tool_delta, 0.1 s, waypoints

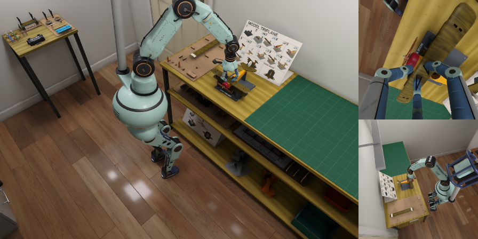R 253 1088 1219, 2 100 2, 74 -3 67, 33, tips 0 -20 145, 24 11 147, -25 11 147. Base. Camera 2016, -3 77 64, 100 4 0

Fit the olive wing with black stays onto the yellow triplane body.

R500500501500500500485t500500500i492499498m508499498 B500500500
